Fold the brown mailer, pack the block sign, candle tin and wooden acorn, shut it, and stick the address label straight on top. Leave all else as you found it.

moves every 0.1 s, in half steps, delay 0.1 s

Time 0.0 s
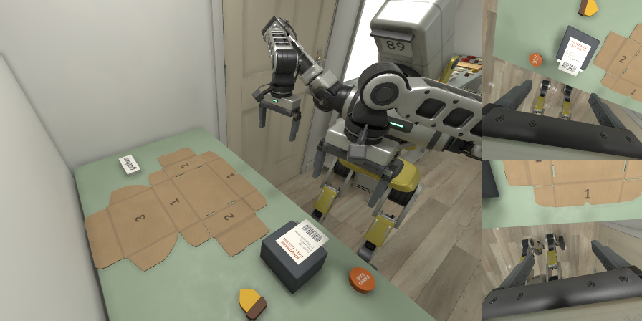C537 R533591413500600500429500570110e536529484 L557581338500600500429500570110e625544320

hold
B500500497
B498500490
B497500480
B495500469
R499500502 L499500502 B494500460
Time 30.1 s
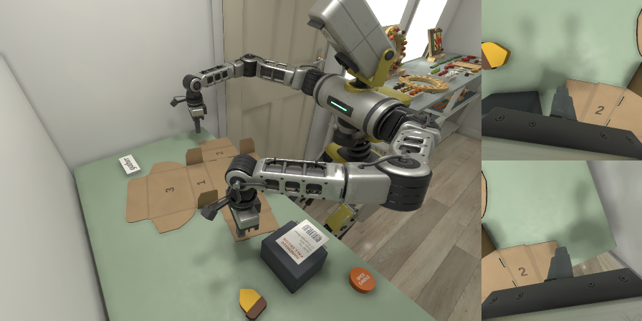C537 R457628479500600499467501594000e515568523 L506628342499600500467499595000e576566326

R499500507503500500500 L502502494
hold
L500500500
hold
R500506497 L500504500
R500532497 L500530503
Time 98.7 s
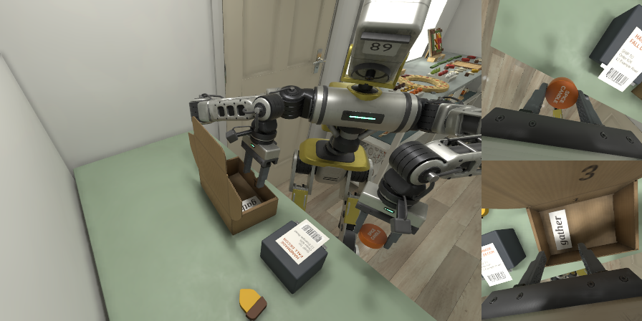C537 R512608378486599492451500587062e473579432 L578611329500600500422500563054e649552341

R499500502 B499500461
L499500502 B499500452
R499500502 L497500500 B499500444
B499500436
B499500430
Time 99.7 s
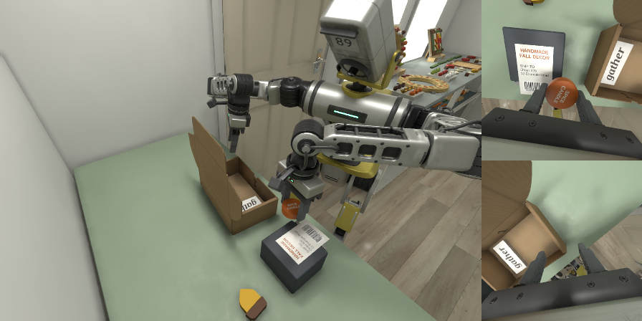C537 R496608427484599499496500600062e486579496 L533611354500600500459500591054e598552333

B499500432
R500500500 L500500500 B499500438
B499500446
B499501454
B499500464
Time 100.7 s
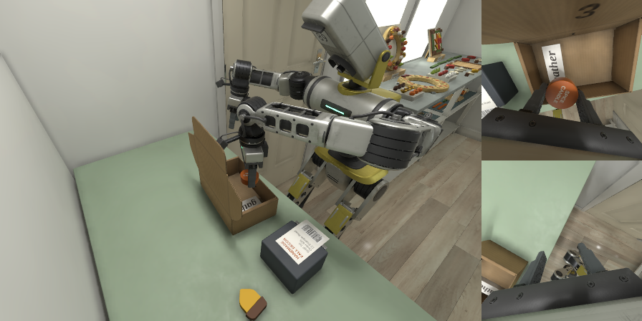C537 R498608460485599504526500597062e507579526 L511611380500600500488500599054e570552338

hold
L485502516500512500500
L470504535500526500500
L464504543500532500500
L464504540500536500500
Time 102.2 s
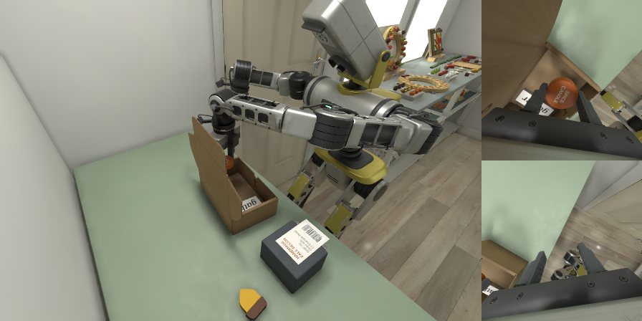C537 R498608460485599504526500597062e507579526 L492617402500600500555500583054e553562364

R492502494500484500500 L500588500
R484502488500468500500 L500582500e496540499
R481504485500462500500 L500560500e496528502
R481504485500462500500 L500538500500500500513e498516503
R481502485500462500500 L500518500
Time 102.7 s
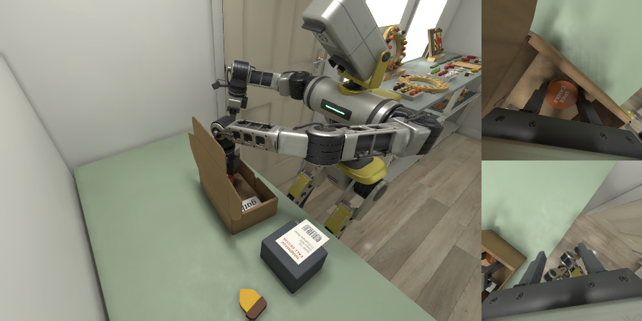C537 R494609458484599501503500600062e506580525 L491637402500600500555500583056e552571364

R479502484500462500500 L500498500
R479502484500462500500 L500456500
R481504485500462500500 L501420498
R481504485500462500500 L504404495
R481502485500462500497 L507408488
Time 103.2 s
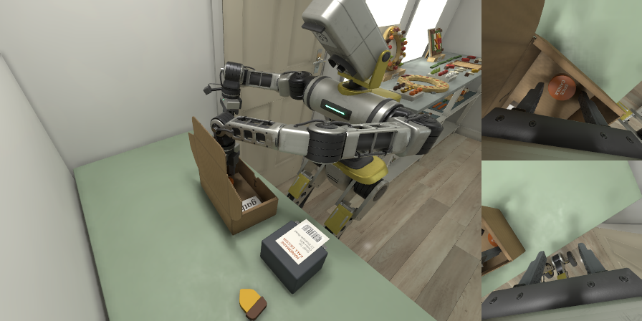C537 R489610454486599495467500594062e505581523 L492627401500600500555500584067e553565363

R481502485500462500500 L520424468500502500500e520452468
R481502485500462500497 L534444443500504500500
R481504485500462500500 L543470425501506498500
R479504484500462500500 L547490420501506498503
R479502484500462500500 L548500418500506500500e550494423
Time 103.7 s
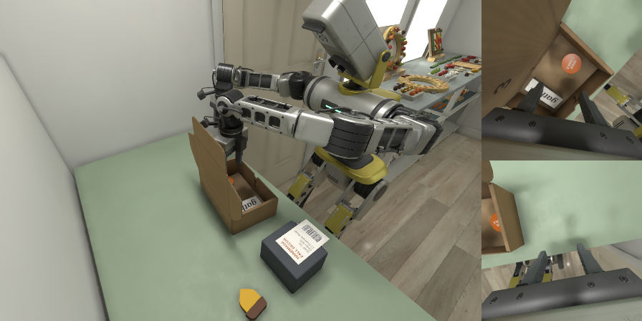C537 R484611450489599490435500576057e503583520 L500611388500600500558500582068e562557347

R481502485500462500496 L550500417498506499500e555492429
R481504485500462500500 L550500417498504499500e556498435
R481504485501462498497 L548500416500504500503e557502440
R481502485500462500500 L548500416501506498500e561504444
R481502485500462500500 L550500417500506497500e561504451
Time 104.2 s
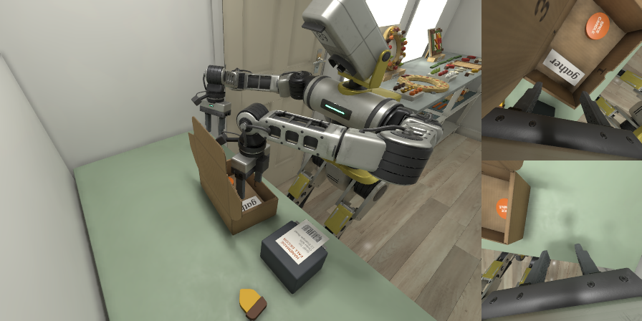C537 R478612445494599487412501548050e501584516 L513611365499600500562500579073e579556329

R480502487500462500500 L550500417498506499500e563504455
R481504485500462500496 L548500416500504500504e569506457
R481504485500464500500 L544500415500504500500
R481502485500462500497 L535500413500506500500
R479502484500462500500 L515502410500506500500
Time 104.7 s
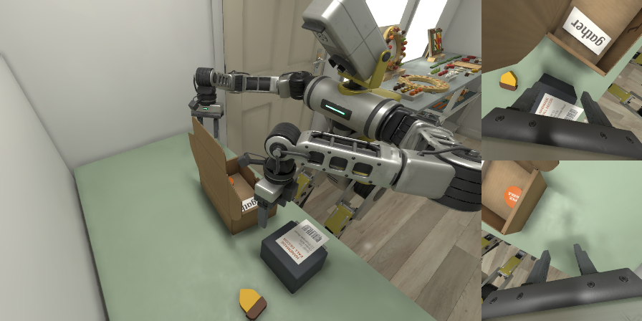C537 R473612441500599486401501513043e498585510 L526611341499600500566500575077e596559318

R479504484500462500500 L494504407498504499504
R481504485500462500500 L475504409498504499500
R480502487500462500497 L461506414500506500500e467504513
R480502487500462500500 L453512417500506500500e451506520
R481504485500462500500 L451522423498506499500e443514527
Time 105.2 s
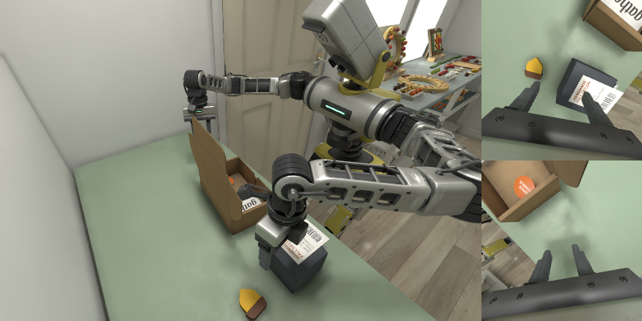C537 R467613437505599487403502476040e495585503 L521612316500600501570499572081e592562319

R481504485499464502500e492484481 L453542443
R483504486500468500500e492476484 L458556462499504502500
R489500491500480500500 L472542481
R495500496500492500500 L485520493
R500500500499498502500
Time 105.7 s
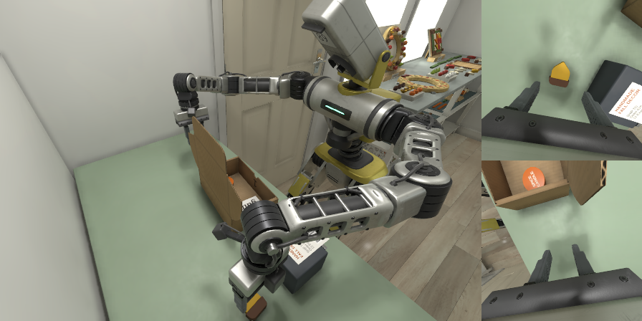C537 R463614434509599489413502451040e493582499 L512622304500600501572499569081e580568325

hold
R500500500500500500500 L500500500
hold
L500506500
L500538500
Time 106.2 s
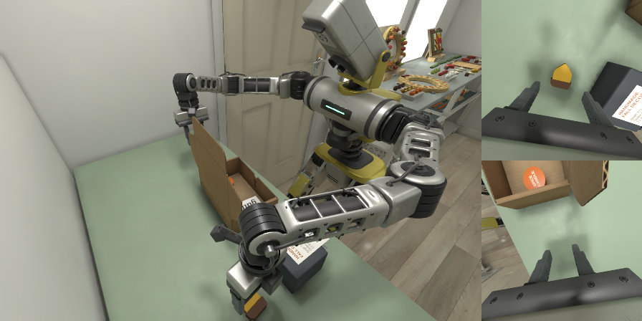C537 R463614434509599489413502451040e493582499 L511623304500600500572500569081e580568325

L501570498
L501574498
L500558500500500500494
L500532500
L500512500
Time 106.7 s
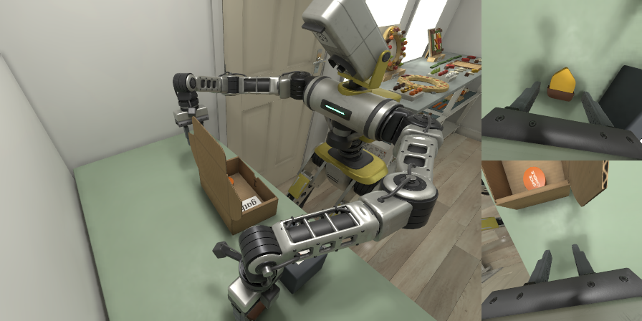C537 R463614434509599489413502451040e493582499 L512639304500600500572500569075e580576325

hold
hold
L500500500500500500460
L500500500500500500460
L500500500500500500460
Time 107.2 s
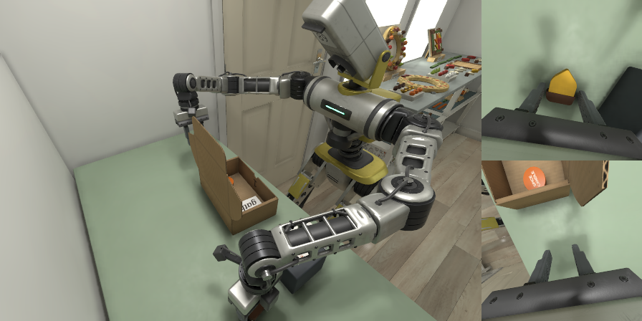C537 R463614434509599489413502451040e493582499 L512639304500600500572500569053e580576325

L500500500500500500490
L500498500500500500490
L500494500500500500490
L500490500
L500492500
hold
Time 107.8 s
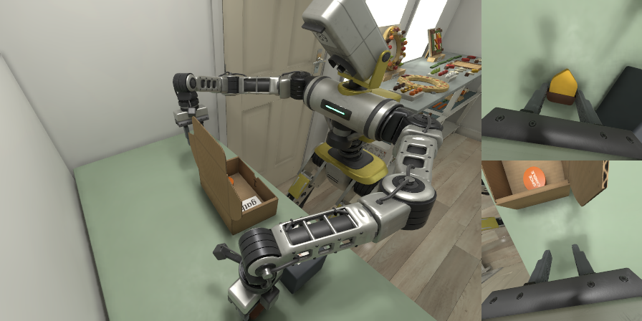C537 R463614434509599489413502451040e493582499 L512638304500600500572500569053e580575325

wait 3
R500496500 L499496502
R500486500e500486500 L499486502e500480500
R500472500e500470500 L500472500e500466500
R500460500e500460500 L500458500e500458500
R500452500e498456499 L500452500e501456498
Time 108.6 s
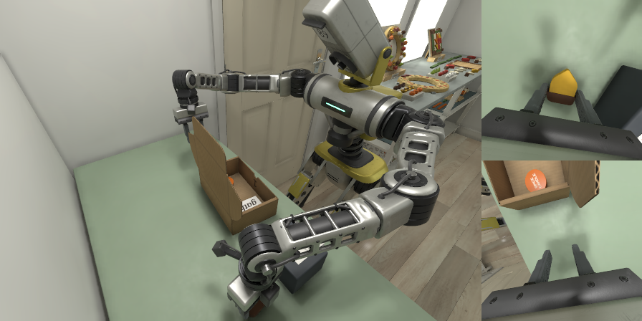C537 R463609434509599489413502451040e493576499 L511633304500600500572500569053e580569325

R500454500e500460497 L500454500e501458498
R500456500e500460500 L501458498e501460498
R500460500e500458500 L500460500e500460500
R500460500e500458500 L500458500e500458500
R499456502e500456500 L500456500e500454500
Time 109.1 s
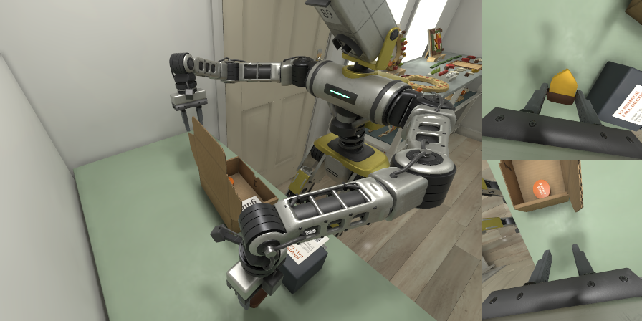C537 R463597434509599489413502451040e493565499 L511620304500600500572500569053e580557325

R500454500e500454500 L500454500e501454498
R500456500e500456500 L500456500e501456498
R500460500e500458500 L500460500e500458500
R500468500e500460503 L500468500e500460500
R500482500e500474503 L500482500e500474500
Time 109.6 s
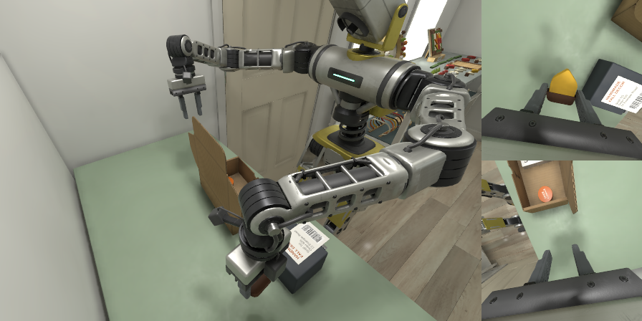C537 R463585434509599489413502451040e493553499 L511608304500600500572500569053e580545325

hold
hold
hold
hold
hold
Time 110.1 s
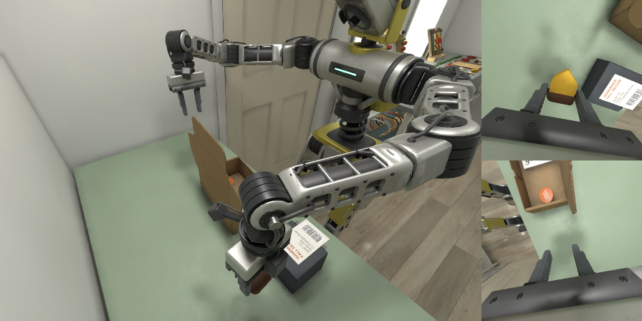C537 R463583434509599489413502451040e493552499 L511607304500600500572500569053e580544325

L517504534500504500500
L534508570500508500500
L546508584500512500500
L545508586500514500500
L545510586500516500500
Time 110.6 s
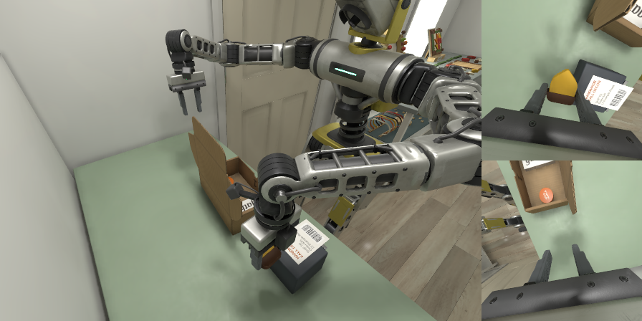C537 R463583434509599489413502451040e493552499 L520609321500600499578501563053e591543318

L544510587501516498500e527494488
L541508588503516500500e515490494
L532508589503516500500
L517508592501516498500
L495506595500516500500
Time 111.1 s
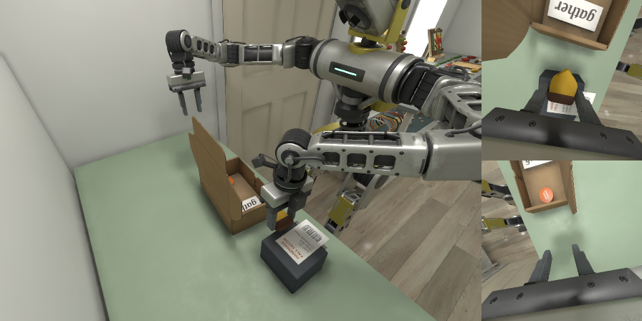C537 R463583434509599489413502451040e493552499 L529612346500600500587500550053e594541317

L474506592500516500500
L459506585500516500500
L447504581500516500500e427500547
L443500580500516500500
L443500577500516500500
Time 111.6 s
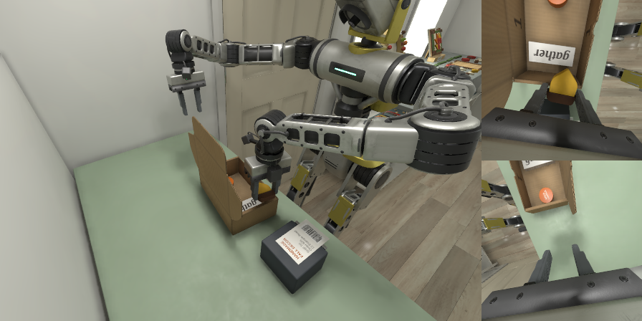C537 R463583434509599489413502451040e493552499 L518613369500600500593500536053e575543329

L443502577502514501500
L443502577502514501500
L447502575500516500500e446506569
L466508547e469502547
L488518516
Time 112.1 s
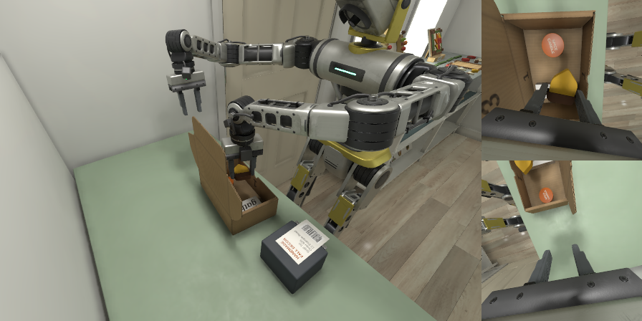C537 R463583434509599489413502451040e493551499 L504614388501600500597499524053e560545346

L498544499
L501572498
L500588500
L500586500
L501564498
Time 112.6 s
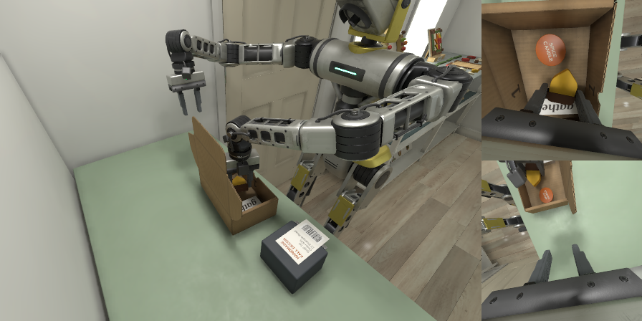C537 R463583434509599489413502451040e493551499 L504633388501600500597499524053e560556349

L500538500500502503513
L500518500
L501506498500500500500
Le496490502
L500494500
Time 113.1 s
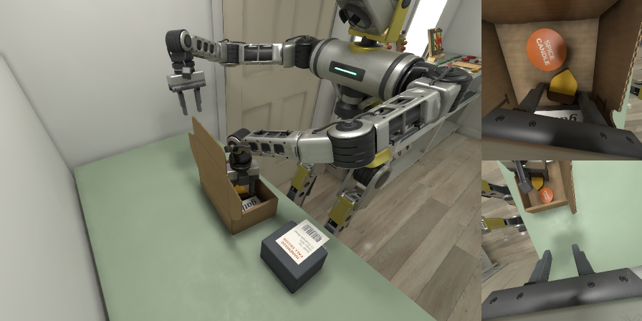C537 R463583434509599489413502451040e493551499 L504638388500600500597500523066e560559349

L499460502
L500424500
L501404496502494501500
L503402492504490501497
L506408479507488501500
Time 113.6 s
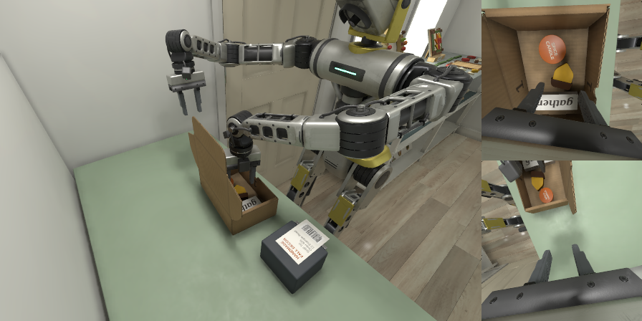C537 R463583434509599489413502451040e493551499 L504619388499600502596501527064e561548344

L511414463507486501494e529456459
L515424445507484501500e541458451
L519434434507484501494e548464448
L521440428507486501500
R501498496 L521440428508486503495
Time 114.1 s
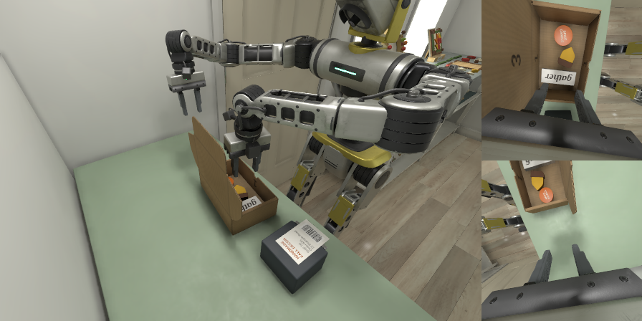C537 R463583434509599489413502451040e493551499 L508598372497600508591500541052e573538331

R502500471 L522442426508486503500
R503500441 L521444425507486501495
R502500426 L506450421506490499500
R502500426 L489458420
R504502430 L462478435
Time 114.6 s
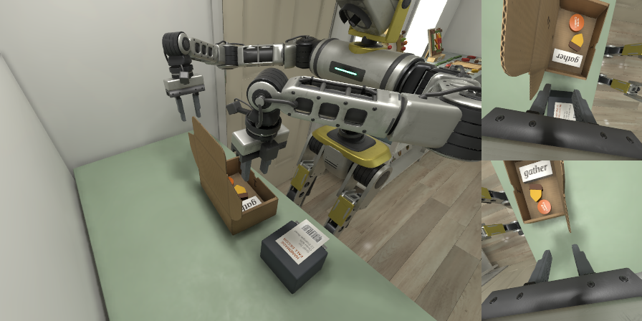C537 R464583419509599489413502451040e491551486 L511583351494599514587498550042e583534323

R503502434499498502500 L443500450e459498529
R500500457 L452508470
R499500482 L475504486497500500500
R501500496
hold
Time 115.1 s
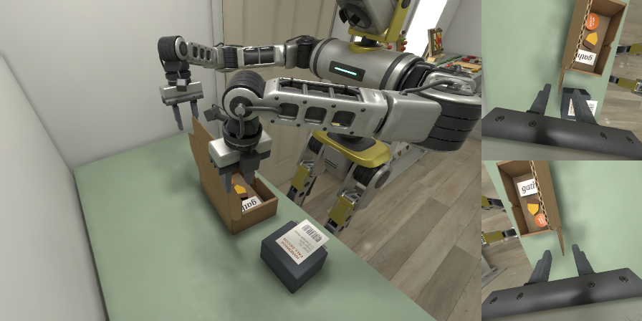C537 R464583409508599488414501450040e491550477 L502583343494599513587498549042e577534328

hold
hold
R500530500500500500492 L500530500500500500490
R500558500500500500480 L498558499500500500479
R500566500 L498566499
R500556500 L500556500
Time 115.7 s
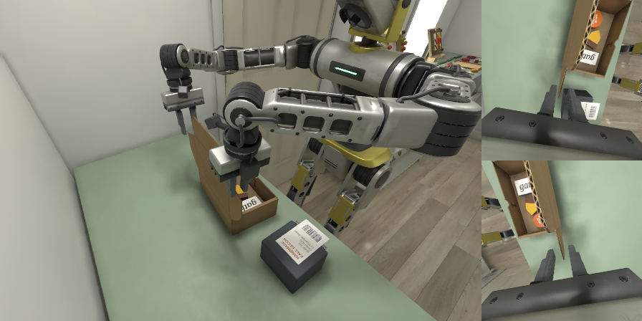C537 R464592409508599489413501450020e491555478 L502592343494599513587498549021e577539328

R502532501 L502534501
hold
R500500500
R500500500500500500480 L500498500500500500479
hold
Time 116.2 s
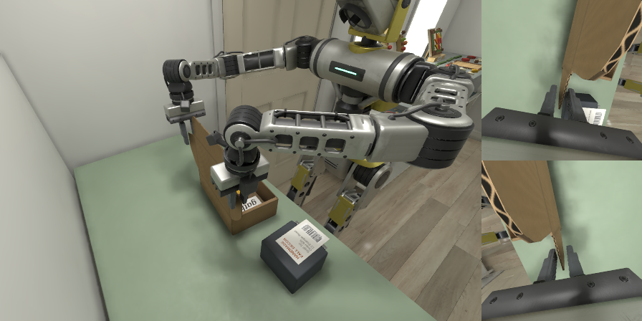C537 R464598409508599488413501450018e492557479 L502598343494599513587499549021e577542328

L500500500
hold
R500498500500504500500 L502500501500498500500
R504498501500516500500 L505500504500486500500
R510498503502528501500 L508500506500472500500e512490491
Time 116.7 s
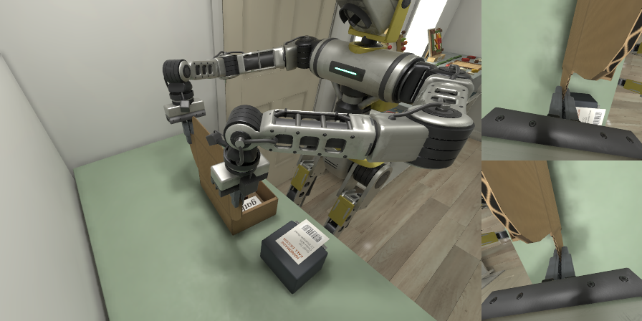C537 R464598409508599488412502452002e492557479 L502597343494599513586499551003e577541327

R512500504500534500500 L511500509500464500500
R512500504500536500500 L510500510498464499500
R513500503501536498500 L508500509500464500500
R514498501501536498500 L508500509500464500500
R514500501500536500500 L509500512500464500500
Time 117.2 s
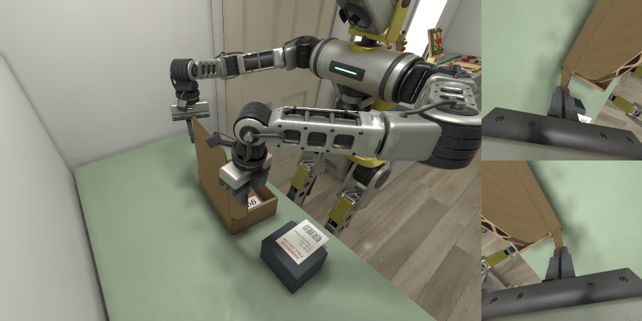C537 R468597410504599487401501483002e492559483 L505597346490599510564499576003e581540324

R514500501499536502500e500500513 L507500513500464500500
R517500501498536503500e501498516 L509500515498464503500e508488496
R520500500498536506500 L511502516496464505500e512484494
R520502500496536505500 L511502516497464508500
R520502500495534506500 L509502517497466508500
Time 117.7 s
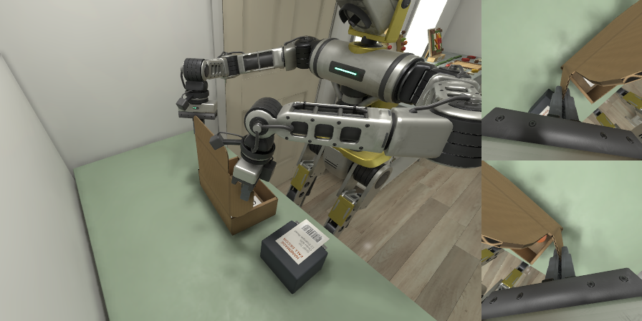C537 R472598411495599485402498518002e493560487 L507598349485599504535502594003e584537323

R518502499495534506500 L508504516497466508500
R518504496494536505500 L508504516499464507500
R518504496494536505500 L508504516499464507500
R518504496494534505500 L505504516498466509500
R516504495494534505500 L505504516498466509500
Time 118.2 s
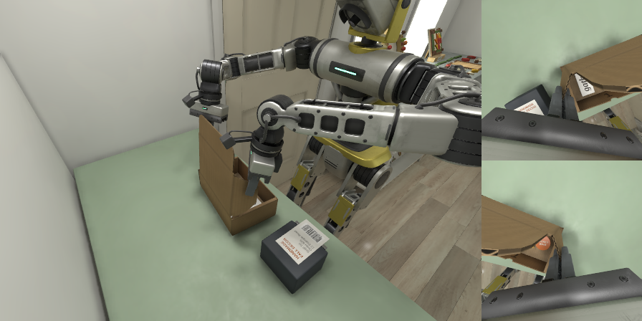C537 R477599411484597483413494550002e493562490 L510598354477597495501505600003e585536322

R516504495492534504500 L504504518500464510500
R518504494492534504500 L502506517500464510500
R516504492492534504500 L502506517500466510500e489496507
R515506491490534503500 L501506516503466510500e488494509
R515506491490534503500 L501506516503466510500
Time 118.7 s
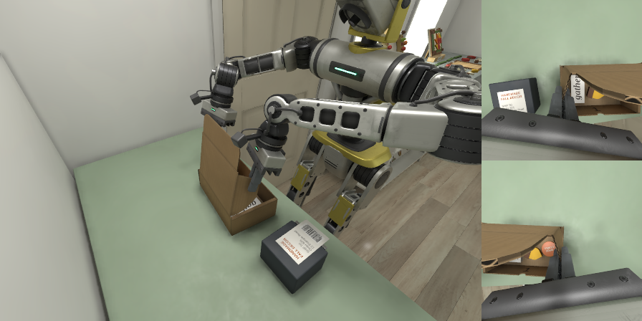C537 R481600409475595482432496574002e494565489 L511600358472595487471504596003e584536323

R515504491490534503500 L501504516501466511500
R513506493489532504500 L501506516500468513500
R516514499486520515500 L507514513494480521500
R519520508483506525500 L516520512486494527500
R521524512482500529500 L520524510482500529500
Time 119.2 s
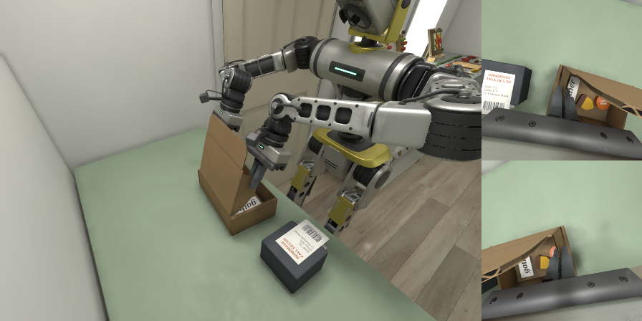C537 R485602408460589479457502590002e496570490 L512602362461589476445498583003e582537324

R520526510484500530500 L518526509482500529500
R515528509484500530500e515520529 L515528509481500531500e491526505
R514528508484498530500 L514528508481500531500e484532508
R514530508482500529500e511510516 L514528508482500529500e482540514
R512528507483500528500e521534519 L509528507483500528522e481542515
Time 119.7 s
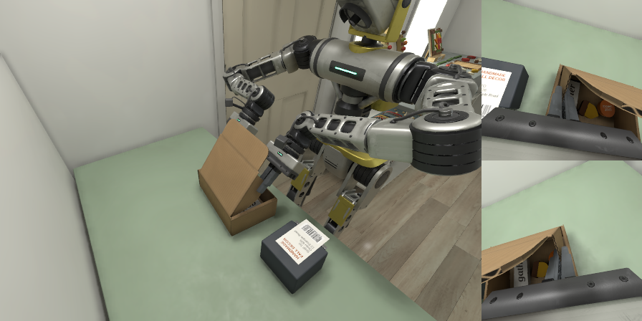C537 R490609411436569465455504589002e500575498 L517609364437568463446496584003e580546325

R508518503489500517500e520534513 L505516504491500518500
L502504501
hold
L502500501501500496500
L518500509505502484500
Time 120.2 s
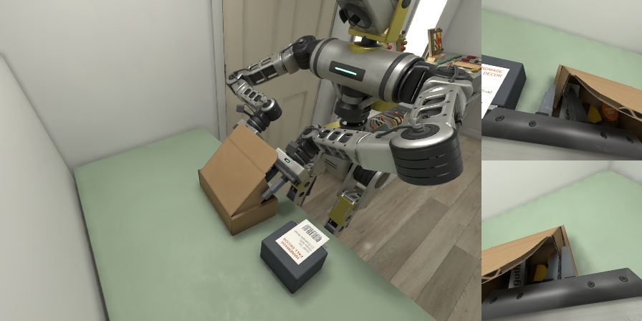C537 R491612411429559461455505589002e502580500 L518612365430559459446495584025e578549326

L536498518509506472506
L544498522513508467500
R499500502500500500500e501500498 L545496514516506467490e522468484
L552486479522506474500e570460459
L557468446529504485488
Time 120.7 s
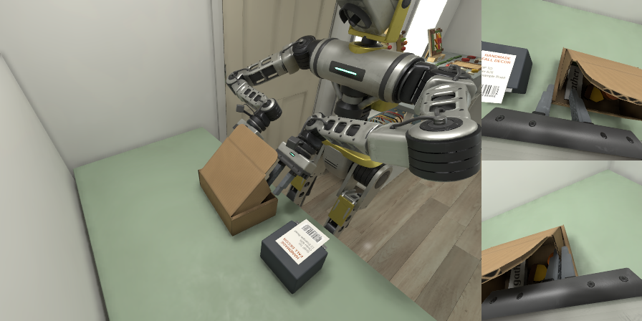C537 R491612412429559461455505589002e502579500 L528611369446579471451498587020e587541320

L553442445534504489500
L536420467533504490492
L516406495530504491500
L502404517526502492500
L486414540515500494500e486452512
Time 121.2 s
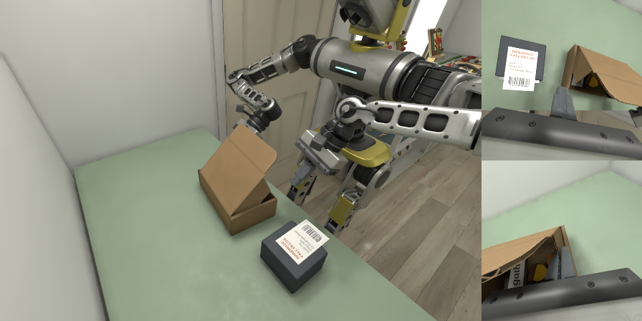C537 R491612412429559461455505589002e502579500 L538591360454589498453477585000e616531312

L476428560505500496500e446444524
L464442576
L459458582
L454478586
L450494587
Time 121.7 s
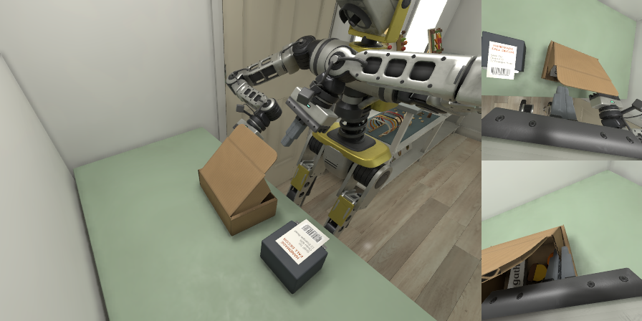C537 R491612412429559461455504589002e502580500 L531575377456590502452474584000e600520319

L449510582e410484560
L453518573e424490558
L472514546
L488506521
hold
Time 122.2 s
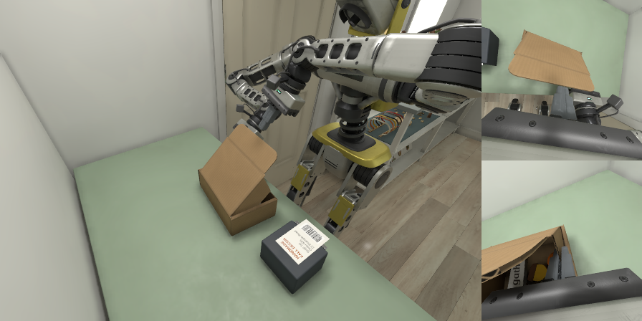C537 R491612412429559461455505589002e502579500 L519577397456590502452475584000e578516334

hold
hold
hold
L491516498500502500500
L481530498
L484528498
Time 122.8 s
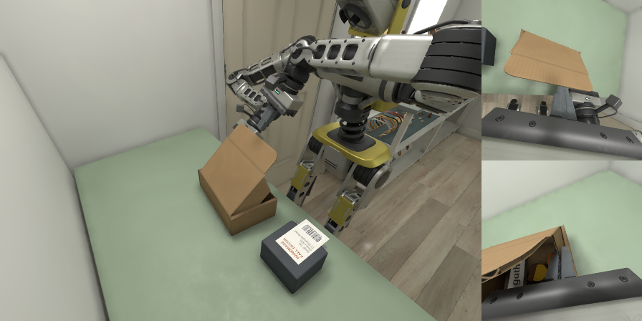C537 R491612412429559461455505589002e502579500 L517580397456590503453474584000e576518334

L492518501
L502516504
R498500499500500500522 L509516505
L508512503
R501500498
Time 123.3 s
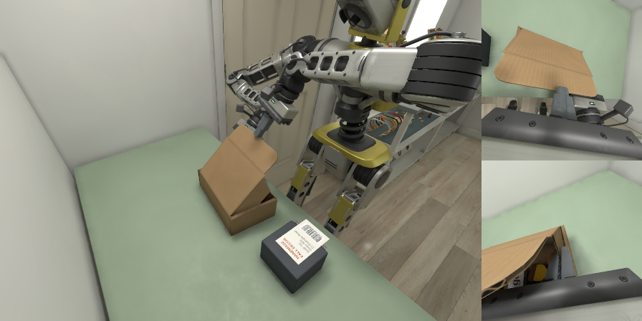C537 R491612412429559461455504589019e502580499 L517584398455589502453474584000e575520334

hold
R503500502501498498500 L500502500
R517500511510496487500
R533500523518496476506 L500502500
R540498526522496472500
